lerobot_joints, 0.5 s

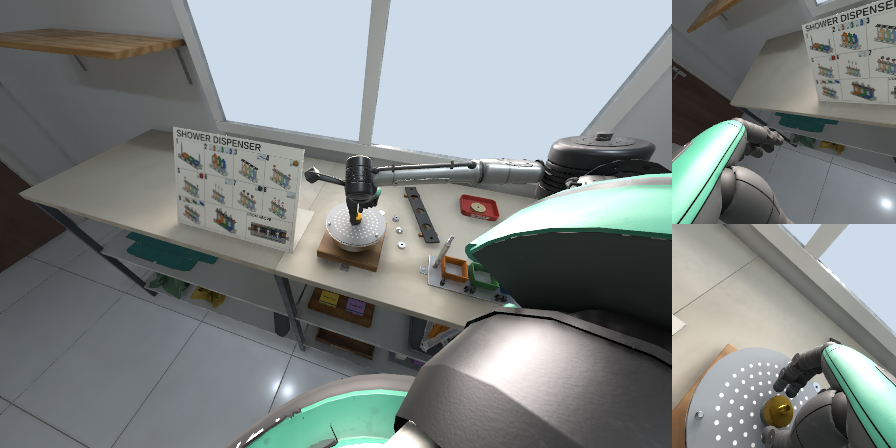R joints 68 73 -84 122 39 -87 102, 433 -334 120, 0 0 -100, 67 -75 0, 36, tips 15 21 124, 24 71 125, 6 74 125, -10 42 57, -22 42 52. L joints 89 66 -53 132 79 -100 60, 380 196 391, 0 0 -100, -100 0 0, 96, tips 15 12 123, 21 -106 124, 4 -106 125, -13 -107 122, -28 -104 102. Torso joints 357. Base. Head -32 45. Camera 82 -43 555, 58 -37 -72, -53 -85 2
{"right_j1.pos": 68.4, "right_j2.pos": 73.3, "right_j3.pos": -83.8, "right_j4.pos": 122.2, "right_j5.pos": 38.9, "right_j6.pos": -87.0, "right_j7.pos": 102.4, "right_grip.pos": 38, "right_thumb_x.pos": 14.8, "right_thumb_y.pos": 21.1, "right_thumb_z.pos": 124.5, "right_index_x.pos": 23.6, "right_index_y.pos": 70.9, "right_index_z.pos": 125.2, "right_middle_x.pos": 5.7, "right_middle_y.pos": 74.2, "right_middle_z.pos": 125.3, "right_ring_x.pos": -10.4, "right_ring_y.pos": 42.0, "right_ring_z.pos": 56.8, "right_little_x.pos": -22.3, "right_little_y.pos": 41.6, "right_little_z.pos": 52.1, "left_j1.pos": 89.3, "left_j2.pos": 66.1, "left_j3.pos": -52.8, "left_j4.pos": 132.4, "left_j5.pos": 79.1, "left_j6.pos": -100.1, "left_j7.pos": 60.4, "left_grip.pos": 100, "left_thumb_x.pos": 15.1, "left_thumb_y.pos": 12.0, "left_thumb_z.pos": 123.1, "left_index_x.pos": 21.1, "left_index_y.pos": -105.7, "left_index_z.pos": 124.2, "left_middle_x.pos": 4.0, "left_middle_y.pos": -106.2, "left_middle_z.pos": 125.3, "left_ring_x.pos": -12.5, "left_ring_y.pos": -106.9, "left_ring_z.pos": 121.6, "left_little_x.pos": -28.1, "left_little_y.pos": -104.4, "left_little_z.pos": 102.2, "t1.pos": 357.1, "forward.pos": 0.0, "left.pos": 0.0, "turn_left.pos": 0.0, "pan.pos": -31.9, "tilt.pos": 45.0}

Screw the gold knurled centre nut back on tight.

{"right_j1.pos": 65.9, "right_j2.pos": 89.3, "right_j3.pos": -83.0, "right_j4.pos": 120.8, "right_j5.pos": 58.8, "right_j6.pos": -41.4, "right_j7.pos": 35.3, "right_grip.pos": 44, "right_thumb_x.pos": 14.8, "right_thumb_y.pos": 18.1, "right_thumb_z.pos": 124.5, "right_index_x.pos": 23.6, "right_index_y.pos": 75.3, "right_index_z.pos": 125.2, "right_middle_x.pos": 5.7, "right_middle_y.pos": 75.5, "right_middle_z.pos": 125.2, "right_ring_x.pos": -9.3, "right_ring_y.pos": 38.9, "right_ring_z.pos": 63.7, "right_little_x.pos": -21.7, "right_little_y.pos": 39.7, "right_little_z.pos": 59.3, "left_j1.pos": 89.3, "left_j2.pos": 66.0, "left_j3.pos": -52.8, "left_j4.pos": 132.4, "left_j5.pos": 79.0, "left_j6.pos": -100.2, "left_j7.pos": 60.4, "left_grip.pos": 100, "left_thumb_x.pos": 15.1, "left_thumb_y.pos": 12.0, "left_thumb_z.pos": 123.1, "left_index_x.pos": 21.1, "left_index_y.pos": -105.7, "left_index_z.pos": 124.2, "left_middle_x.pos": 4.0, "left_middle_y.pos": -106.2, "left_middle_z.pos": 125.3, "left_ring_x.pos": -12.5, "left_ring_y.pos": -106.9, "left_ring_z.pos": 121.6, "left_little_x.pos": -28.1, "left_little_y.pos": -104.4, "left_little_z.pos": 102.2, "t1.pos": 357.1, "forward.pos": -0.1, "left.pos": 0.0, "turn_left.pos": 0.0, "pan.pos": -31.9, "tilt.pos": 44.9}
